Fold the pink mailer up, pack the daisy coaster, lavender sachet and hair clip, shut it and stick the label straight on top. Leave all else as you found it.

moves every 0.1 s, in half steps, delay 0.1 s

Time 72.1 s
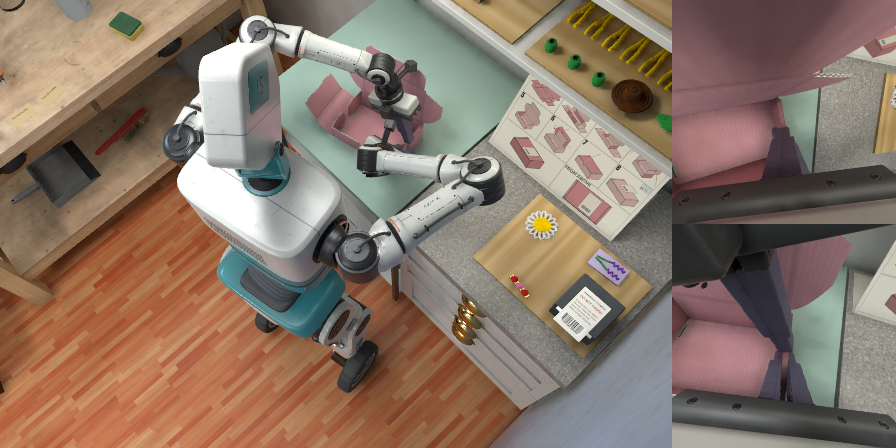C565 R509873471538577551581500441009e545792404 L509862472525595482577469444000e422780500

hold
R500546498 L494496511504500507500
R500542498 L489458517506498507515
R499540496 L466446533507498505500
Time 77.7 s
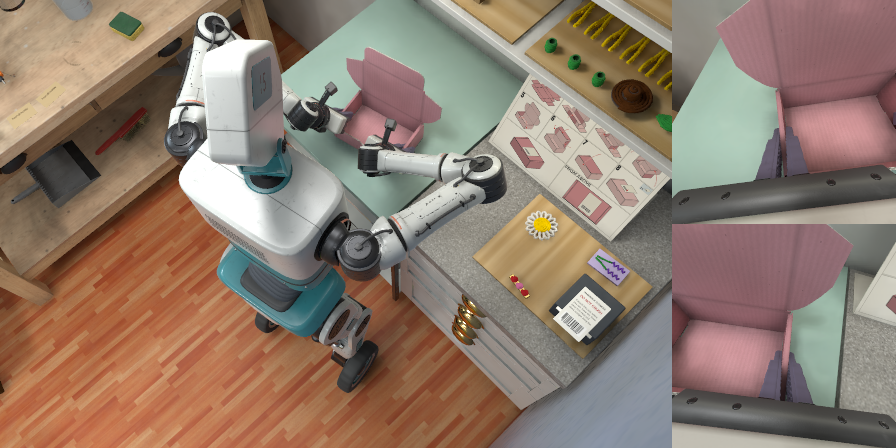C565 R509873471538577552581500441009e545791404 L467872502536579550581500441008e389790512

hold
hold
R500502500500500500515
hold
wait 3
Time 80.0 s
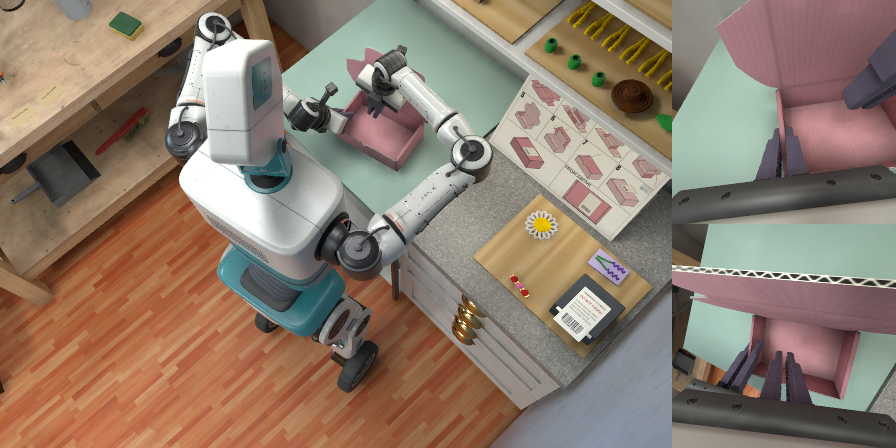C565 R481852493478596516578527444008e532788420 L467872502536579550581500441008e389790512

R431526551
R450540535 L500502500
R475542519 L500510500
R493534507 L500518500
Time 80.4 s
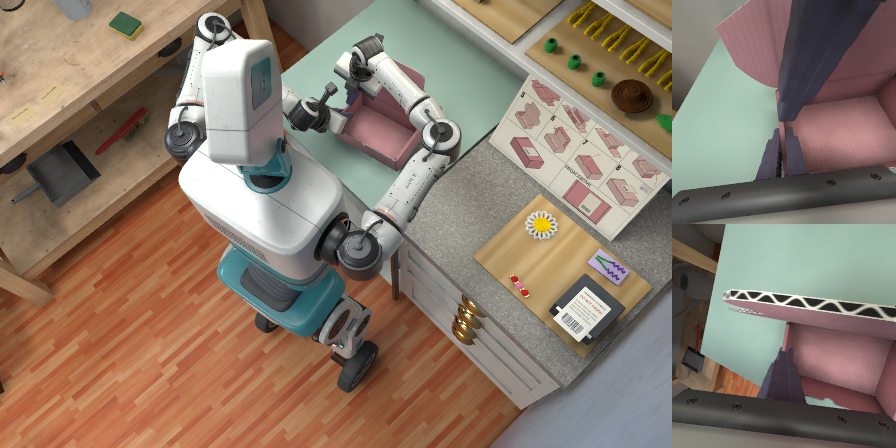C565 R468858503477596515578527444000e521792428 L467872502536579550581500441008e389790512

R502528500 L500526500
R506522499 L500532500
R508524498 L500540500
R510532498 L500546500
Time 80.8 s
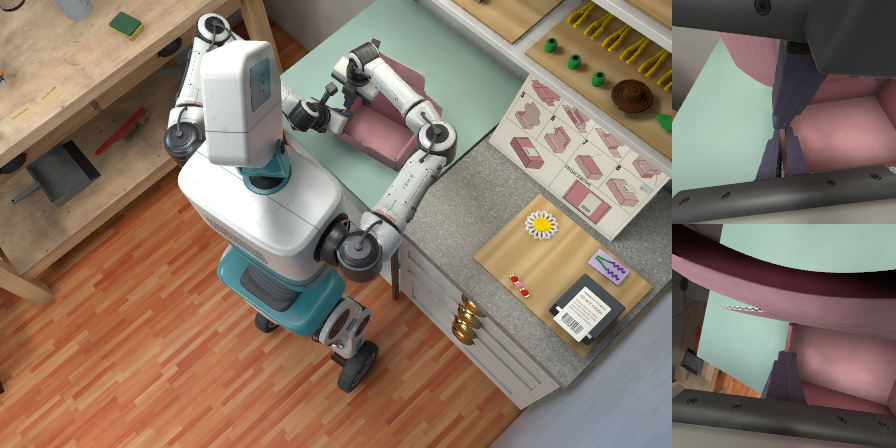C565 R467861503477596517578529444000e522793428 L467872502536578550581500441008e389790512

R511538496 L498552500
R511544496 L498556500
R511544496 L498554500
hold
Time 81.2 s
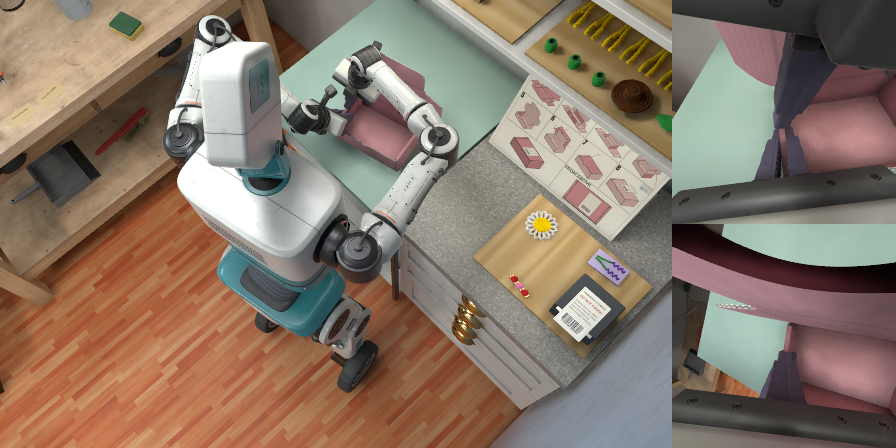C565 R468862503476595519578530445000e523794427 L467873502537577552581500441009e389792512

L498552498495500503500
hold
hold
R511520496 L498538500495500503500
R513500495 L500526500496500501500
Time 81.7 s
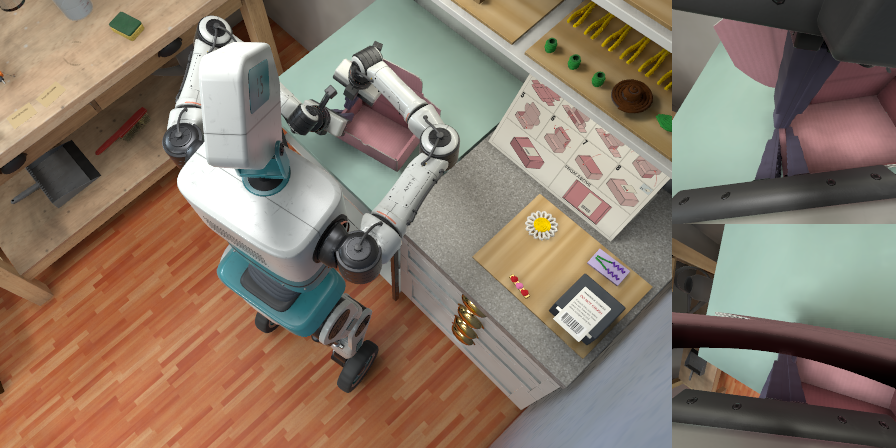C565 R468862503476595519577531445000e523794427 L467873502537577552581500441009e390792512

R513480495 L500514500498500500500
R509456496500502498537 L500502500500500500519
R520446478500510492500 L500500500
R540446455499516486540
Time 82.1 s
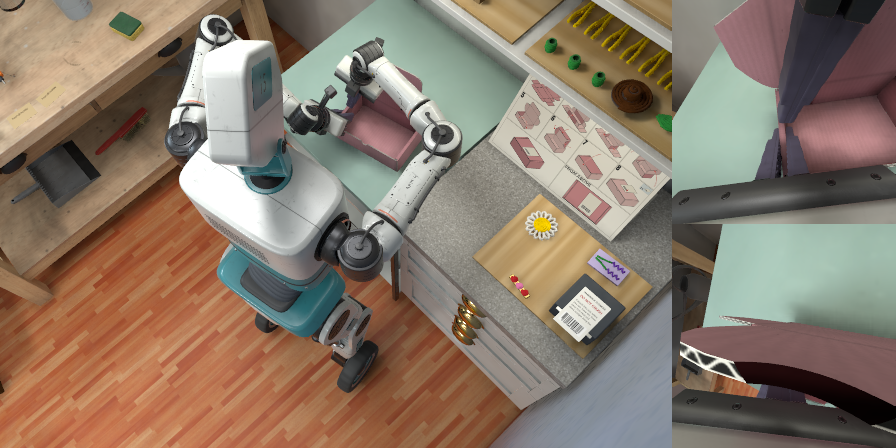C565 R471856501479596517577527443000e526788425 L467873502537577552581500441009e389792512

R564462434497516486540
R582484422496516489540e562468436
R594498420496514493533e566482425
R596504421495512495529e565494417 L502494500498500502500
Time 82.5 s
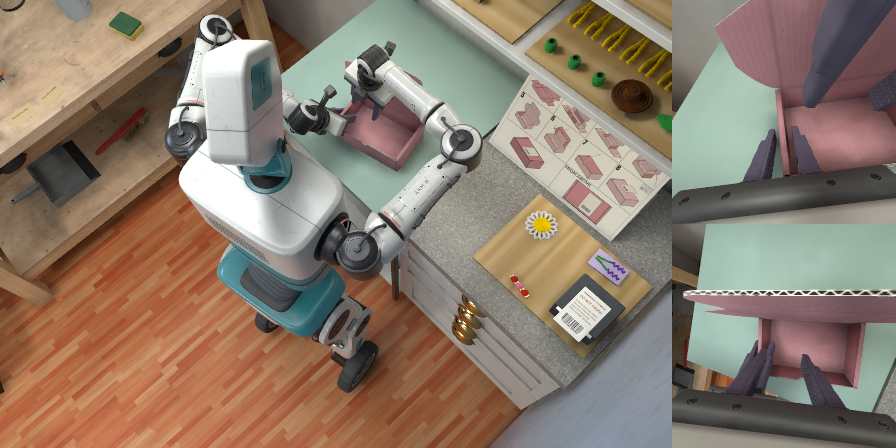C565 R485849486490598518572520433082e539781411 L467873502537577552581500441028e389792512

R599510425495510495500e556496415 L500462502484500513500
R599512427495508497500 L496426503468498523500
R602512428495508497500 L484412503456494523503
R602514430493510497500 L469416506451488520507
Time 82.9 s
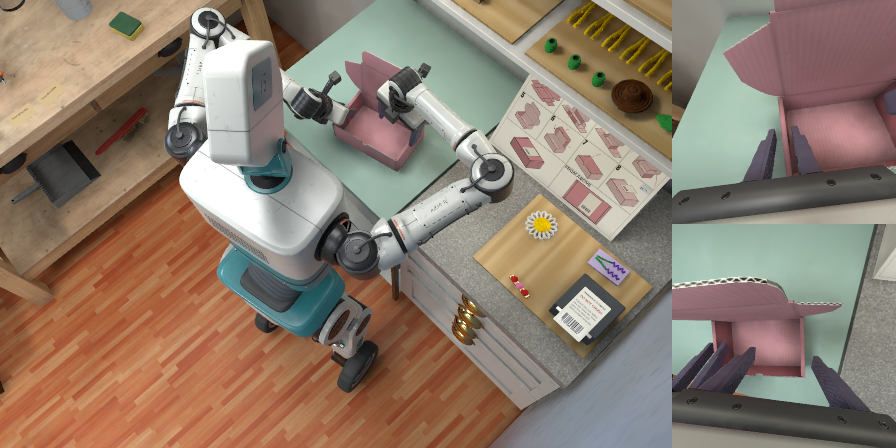C565 R507850470494598517567516427101e550782391 L466862502527588539582500442028e383779511

R601514432493510497500 L446430513449478512500
R601514434495508497500 L426444519448470507512
R601514436495508497500 L419450523450468504500
R603514436493510497500e509506425 L424452520452470504500
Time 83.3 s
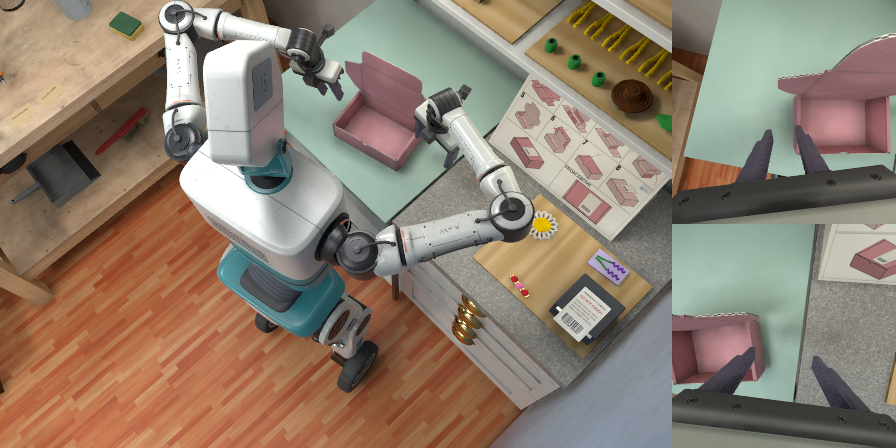C565 R530853454497599514562513423101e555785371 L453847506516599506591488460040e365777509

R603514436493510497500e504502430 L453470512470482504500
R603514436495510497500e500508433 L485492505490494502500
R603514436495510497500e498510439
R603512436495510497500e496506450 L500502500
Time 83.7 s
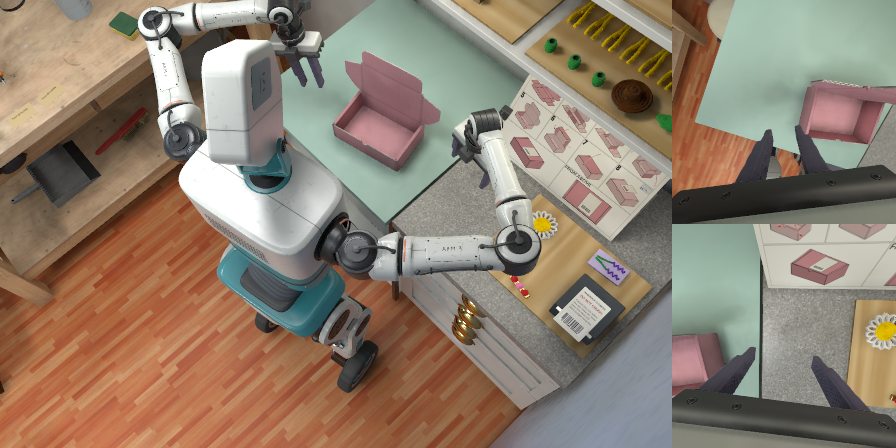C565 R553856440499599510556509418101e556786356 L445841508515598489595483473040e360778508

R603510436495510495500
R601512432495512495500
R600512431493512495500
R598510429493512495500
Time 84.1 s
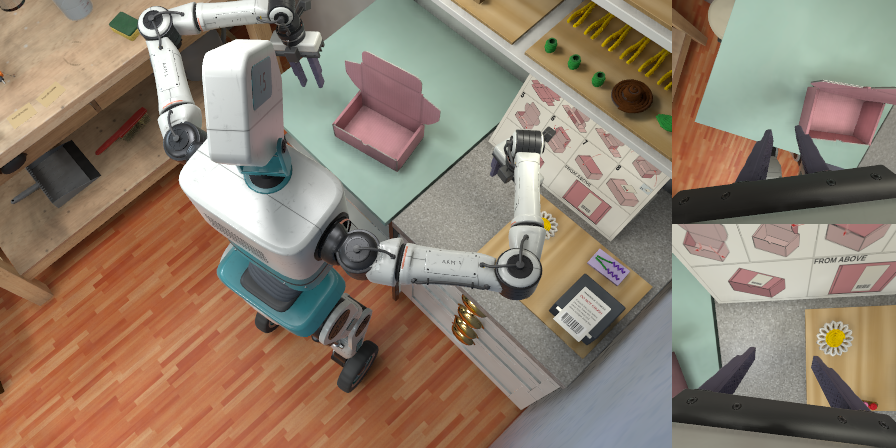C565 R575859425502600507549505413101e554788347 L445841508515598490595483473040e360778508

R584506434495514495500
R570504443497512495500
R540502467
R512502489499502496500
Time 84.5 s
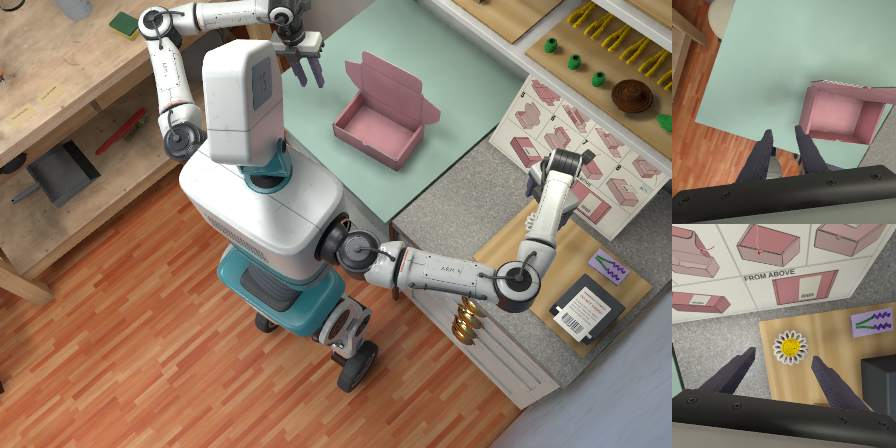C565 R593860411505600503541501409101e553789343 L445841508515598490595483473040e360778508

hold
hold
R500528502500500500497
R500558502500500500496
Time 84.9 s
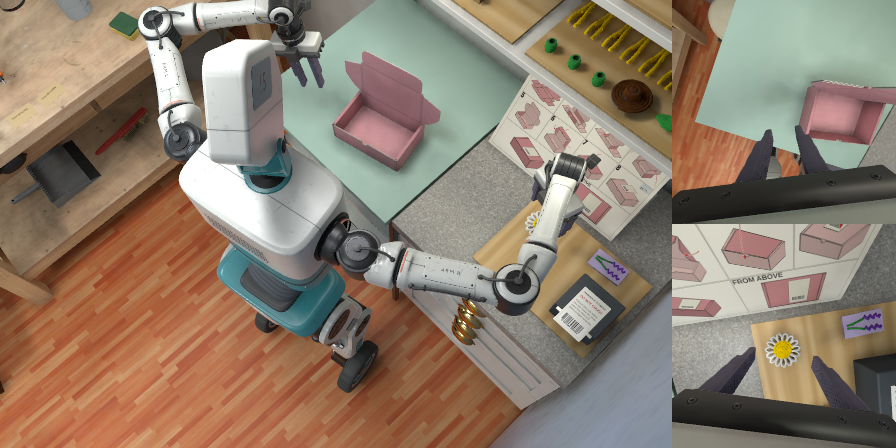C565 R593860411507600503541500409101e553790343 L445841508515598490595483473040e360778508

R500566502
R498556500e504506507
R498544500500500500497
R500532500
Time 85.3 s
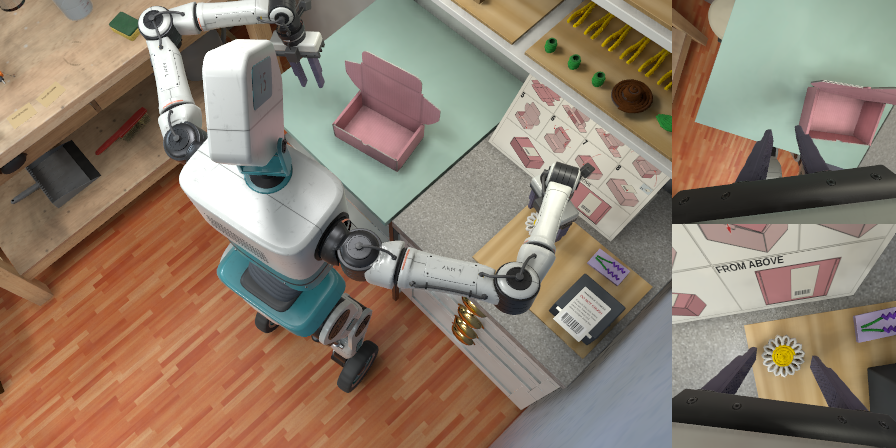C565 R593874411506600503541500409094e554792344 L445841508515598490595483473040e360777508

R500518500
hold
R500502500500500500497
hold
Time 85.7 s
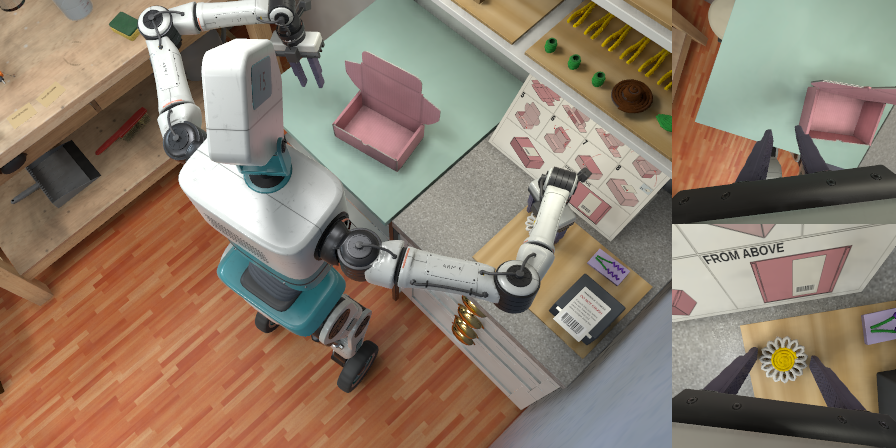C565 R593877411506600503541500409091e554792345 L445841508515598490595483473040e360777508

R500502500500500500497
hold
R500500500500500500497
hold
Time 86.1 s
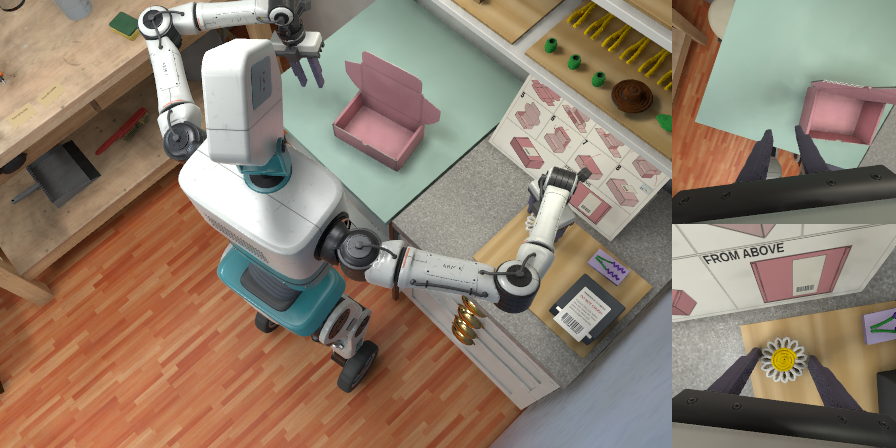C565 R593877411506600503541500409086e554792345 L445841508515598490595483473040e360777508

R500502500500500500497
hold
R500496500
R500472500500500500497
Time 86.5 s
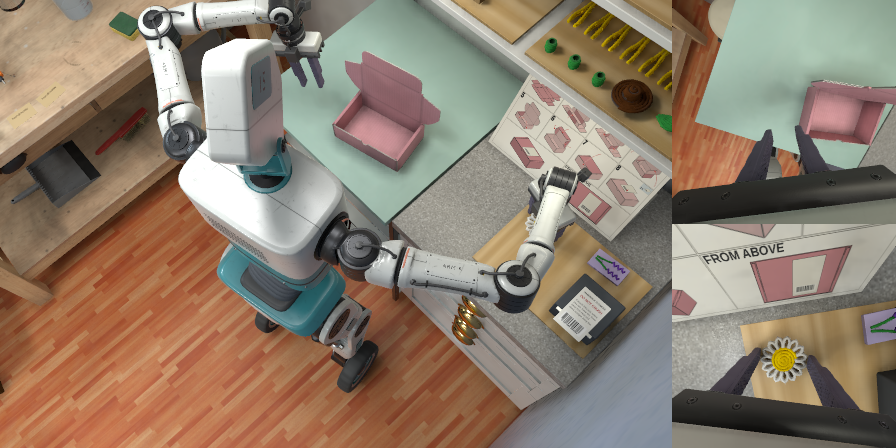C565 R593877411506600503541500409083e554792345 L445841508515598490595483473040e360777508

R500450500
R500462500
R500488500500500500497
hold
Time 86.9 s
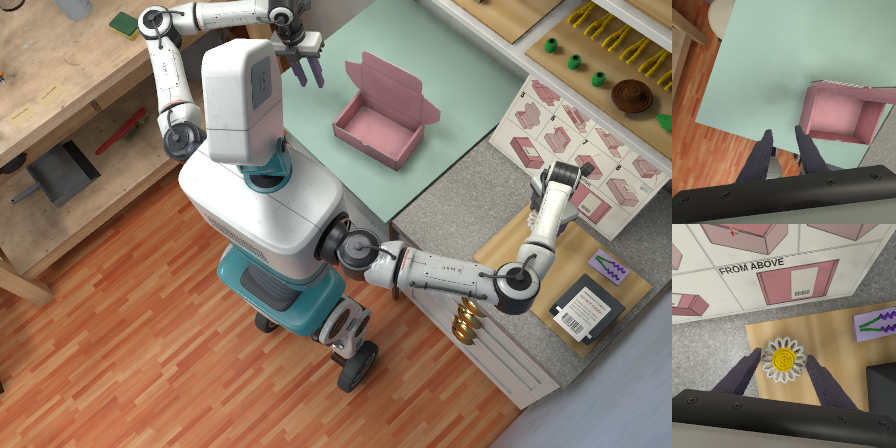C565 R593870411506600503541500409080e553791343 L445841508515598490595483473040e360777508

R502500500
R496494503500498500497
R470474522500490500500
R441454543500484500497
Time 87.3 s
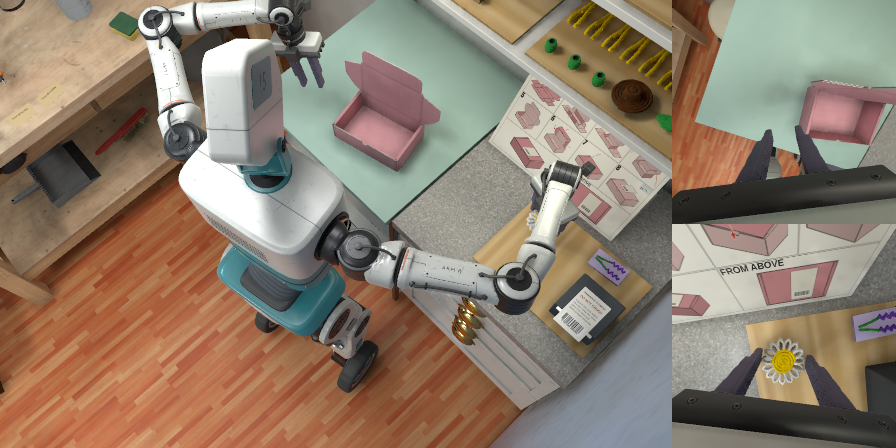C565 R592868412506600503542500409077e553790344 L445841508515598490595483473040e360777508

R419458555500484500500
R404474560502486500500e505486524 Le502500500
R398484562502486500497
R396486560500488500500
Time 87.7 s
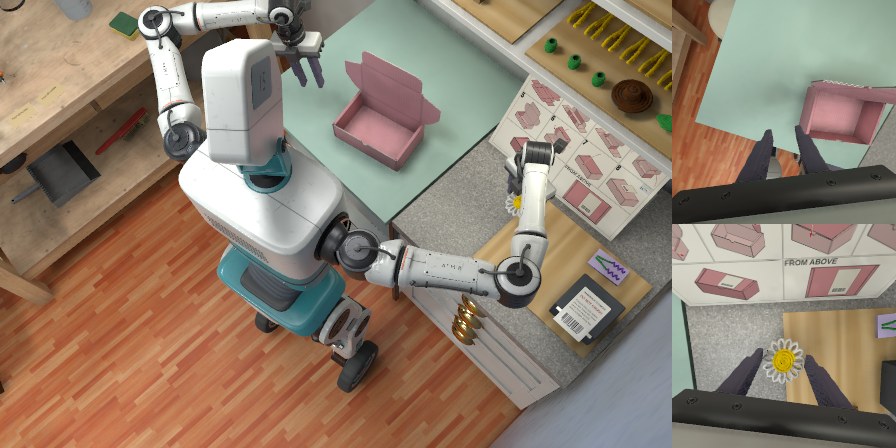C565 R573861424507600505553500415074e554788348 L445842508514598490595483473040e360777508

R396488560500490500500
R396490560502490500497
R396490560502490502500e503486565
R398490562500492502500
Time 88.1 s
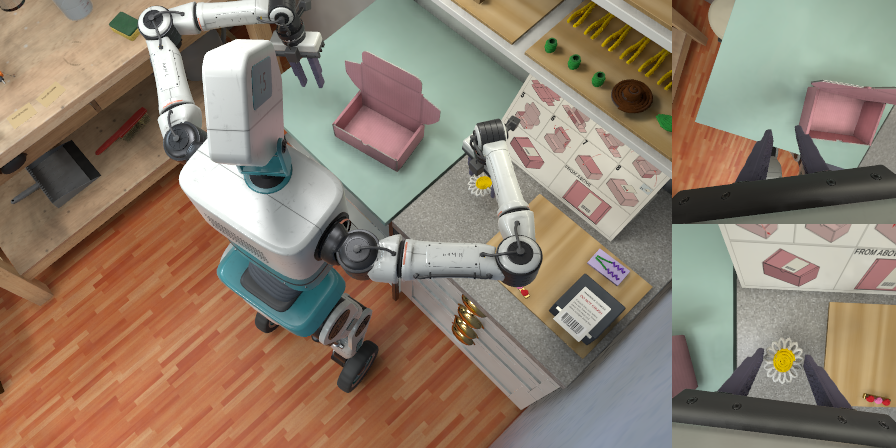C565 R550858438508600506560500420071e556786362 L445841508514598490595483473040e360777508

R399488564500492500497
R397490564502490500500
R401490565502490502500
R402490569502490502497e471484598
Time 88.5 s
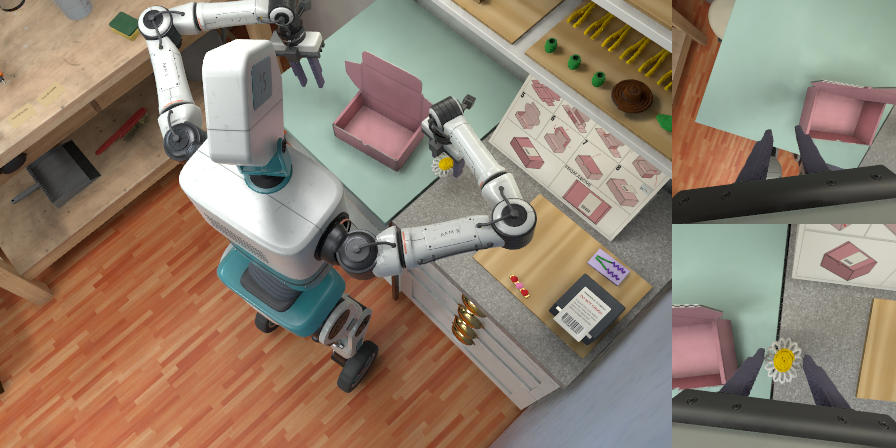C565 R527856452508599507565500424069e553783383 L445841508514598490595483473040e360777508

R405492573500490500500
R405492575500492500500
R407496576500490502500
R412498579502490502497
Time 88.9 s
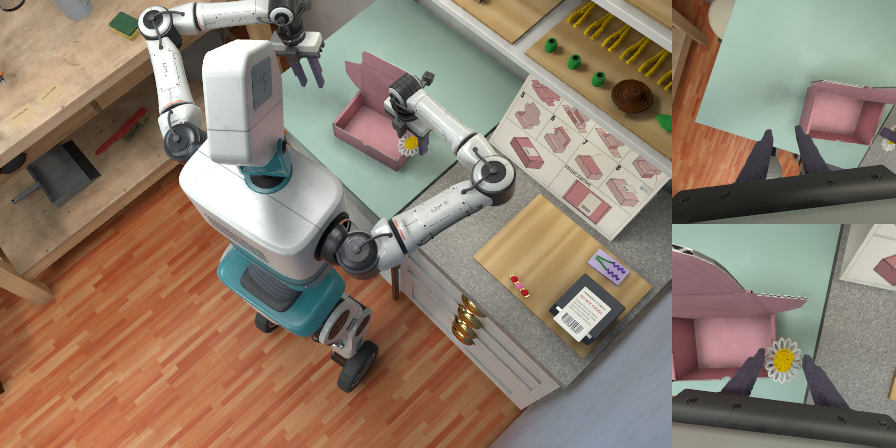C565 R506854469507599507570500429067e543781406 L445841508514598490595483473040e360777508

R415502585502488502496
R422512587500486502500
R437538580498484502500
R454562566498484502500
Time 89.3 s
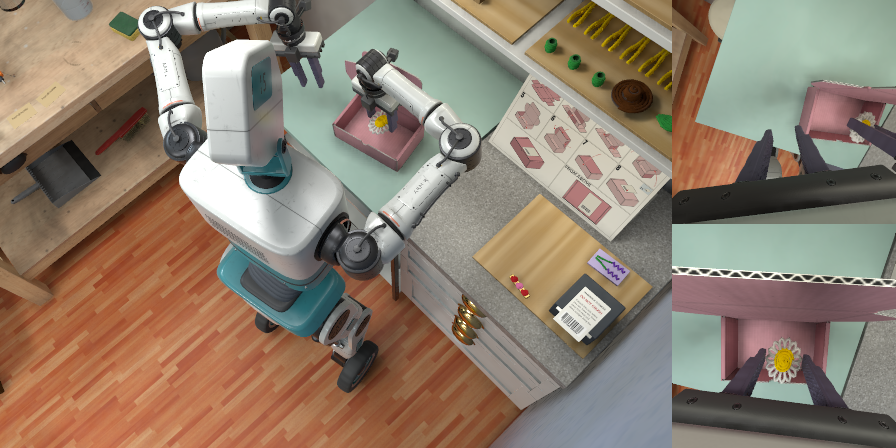C565 R488856488506600506577500436064e526785425 L445841508514598490595483473040e360777508

R477580539498490502500
R497584515502496502497
R505572505502500502496
R506552501502500500526
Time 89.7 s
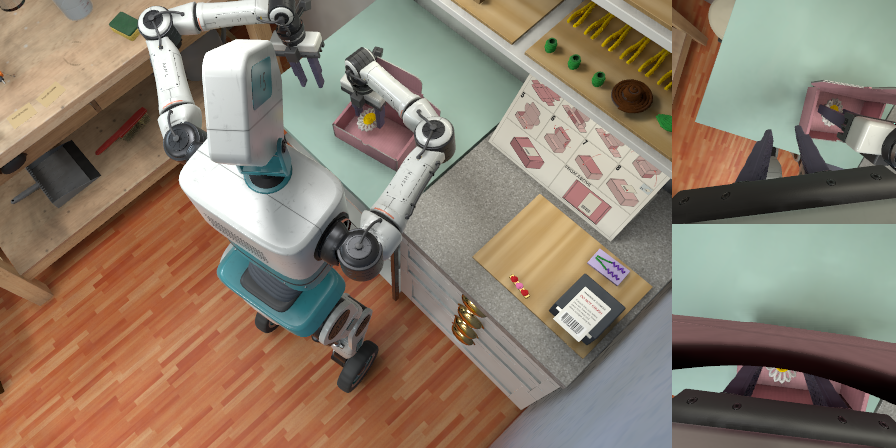C565 R483873495504600505581500441063e520794429 L445841508514598490595483473040e360777508

R504528499
hold
hold
hold
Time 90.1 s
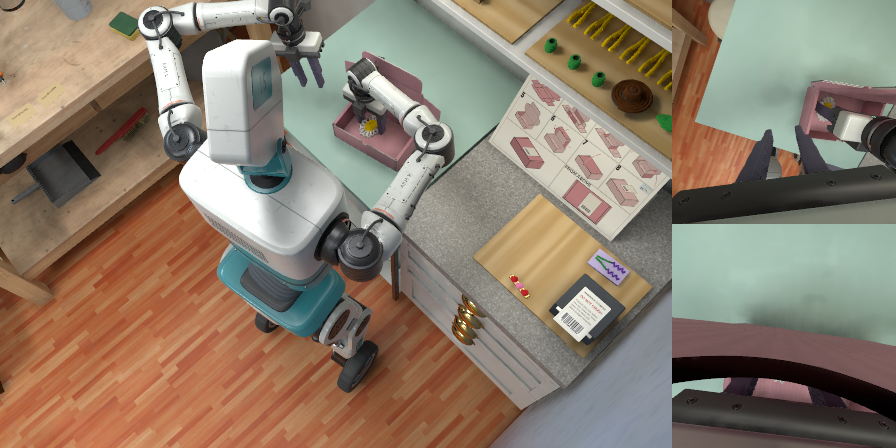C565 R483878495504600506581500441085e520796429 L445841508515598490595483473040e360777508

hold
hold
hold
R500458502
R500414500500502500497
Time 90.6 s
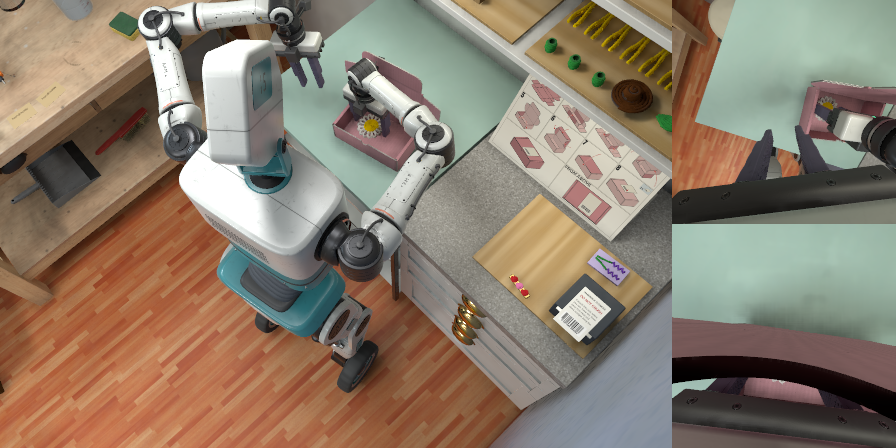C565 R483874495504600506581500441089e521794429 L445842508515598490595483473040e360777508

R505400493504512499500
R510412480505522497500
R532442448507536496497
R555472419510544498500e572466434
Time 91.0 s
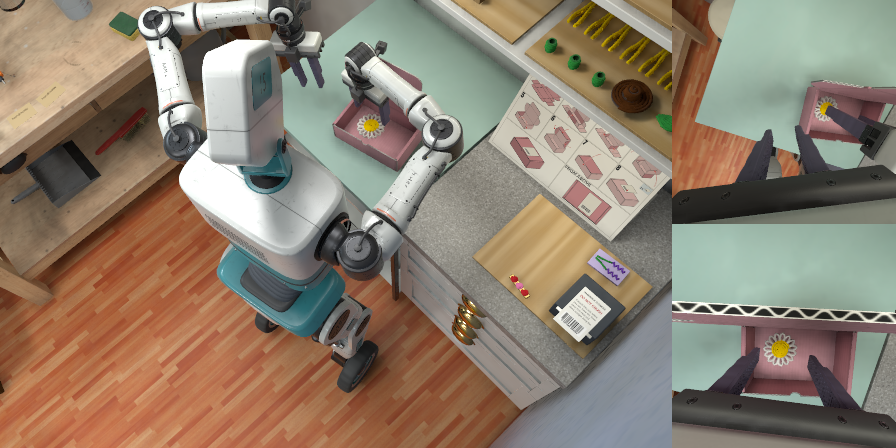C565 R487856489508599510569502428083e528783423 L445842508515598490595483473040e360777508

R571492408508542498497
R580500410504536501500
R587504415500532502497
R592506420498530502500
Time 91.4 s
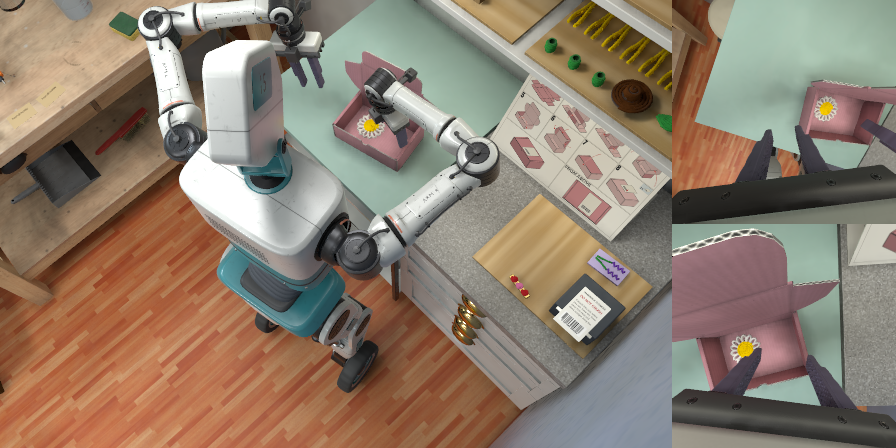C565 R504854470511599513546506411077e544781403 L445841508515598490595483473040e360777508

R597506425498528502497
R600506429500526502500
R601506432498526502500
R601506436498524502500e522506406
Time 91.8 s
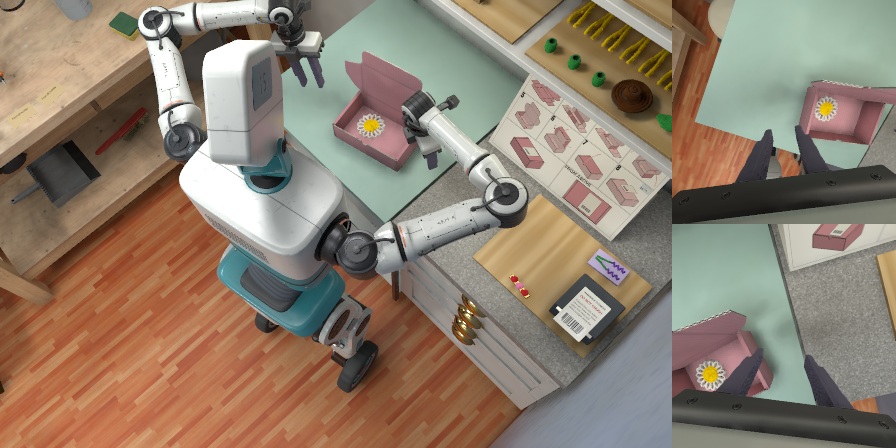C565 R526855453511599511526508404074e554783380 L445841508515598490595483473040e360777508

R602506440498524502500e514504409
R604504442498524502500e507508417
R607502443498524502500e502508428
R607500445496524503500
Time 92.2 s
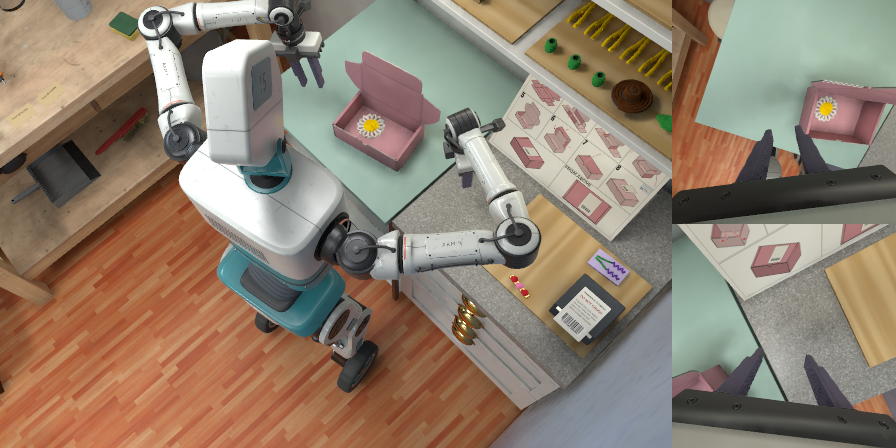C565 R549856440510599509508508401074e556784361 L445841508515598490595483473040e360777508

R608500447496524503500
R608502447498524502500
R607502445498526500500
R605502446496526501500
